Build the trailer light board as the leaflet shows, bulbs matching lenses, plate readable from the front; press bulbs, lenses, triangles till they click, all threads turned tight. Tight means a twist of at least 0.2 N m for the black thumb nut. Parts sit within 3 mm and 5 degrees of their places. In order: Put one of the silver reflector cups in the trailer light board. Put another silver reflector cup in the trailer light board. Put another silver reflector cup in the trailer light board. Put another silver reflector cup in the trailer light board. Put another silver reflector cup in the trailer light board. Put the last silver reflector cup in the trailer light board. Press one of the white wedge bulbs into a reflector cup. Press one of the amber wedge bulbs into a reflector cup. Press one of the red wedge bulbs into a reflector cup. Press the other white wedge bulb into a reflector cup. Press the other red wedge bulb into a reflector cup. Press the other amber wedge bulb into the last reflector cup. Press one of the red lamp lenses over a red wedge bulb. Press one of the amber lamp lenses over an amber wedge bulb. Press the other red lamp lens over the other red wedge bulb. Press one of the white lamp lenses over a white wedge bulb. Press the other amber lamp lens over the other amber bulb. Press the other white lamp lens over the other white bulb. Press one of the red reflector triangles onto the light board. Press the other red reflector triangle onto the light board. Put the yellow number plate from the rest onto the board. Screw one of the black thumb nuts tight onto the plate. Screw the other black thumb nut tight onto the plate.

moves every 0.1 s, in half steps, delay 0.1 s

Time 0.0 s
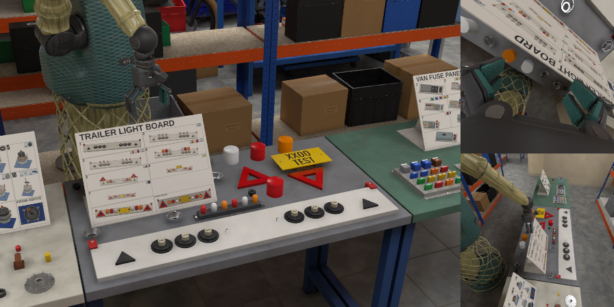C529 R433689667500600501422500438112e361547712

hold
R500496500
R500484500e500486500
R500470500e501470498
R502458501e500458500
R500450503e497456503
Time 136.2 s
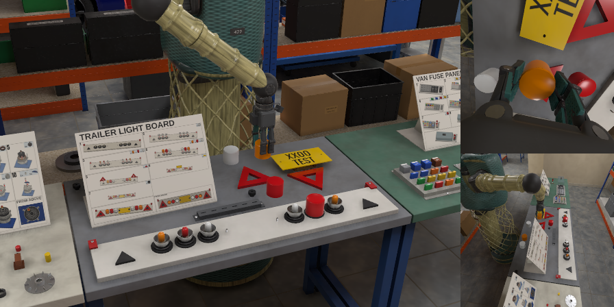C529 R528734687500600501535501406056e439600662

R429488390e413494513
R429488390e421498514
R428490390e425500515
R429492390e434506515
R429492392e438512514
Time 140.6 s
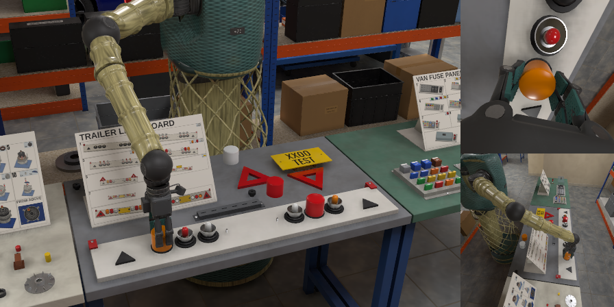C529 R451748576500600499535499406056e401627666

hold
hold
R499494502
R499482502
R501466503
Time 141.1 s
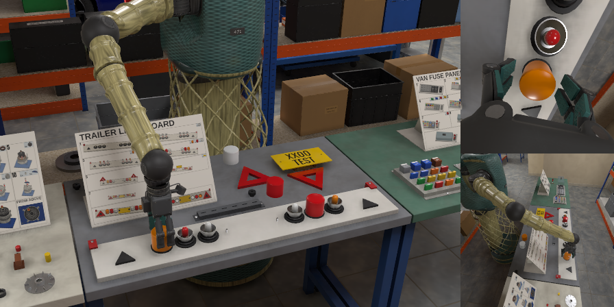C529 R451748577500600499535499406085e401626666

R510458508e487478506
R521460517e487480506
R544466537
R567470553
R585476568
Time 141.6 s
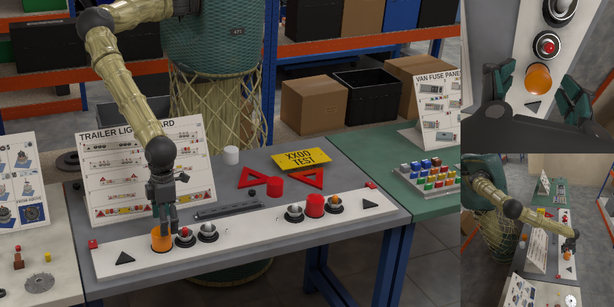C529 R456738581500600499535499406085e398620667

R593482580e517470496
R597490586e521474495
R598494588e532478491
R599500587e540476490
R599504587503500499500e548480489
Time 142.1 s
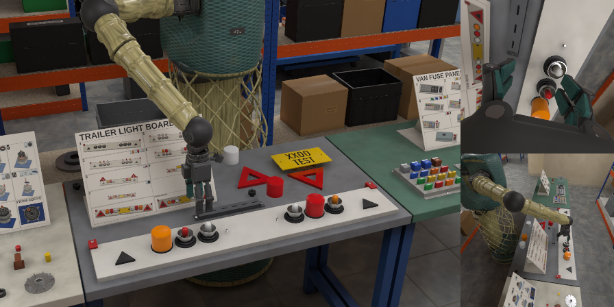C529 R480734602500600499535499406085e403610667

R601508587e555490485
R600510589e560494485
R598512588e568490486
R596514588e574494486
R597514586e573498488
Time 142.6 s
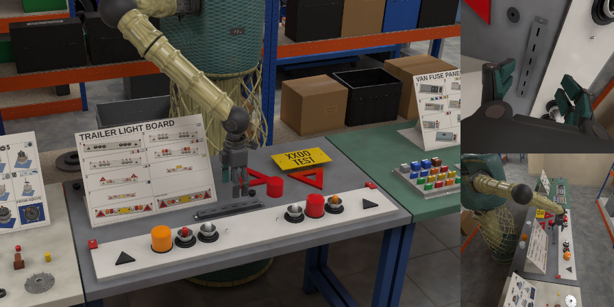C529 R507737626500600499535499406085e419606663

R595512585e577500490
R586510577e574500493
R577510567e569504495
R563508553
R548506541
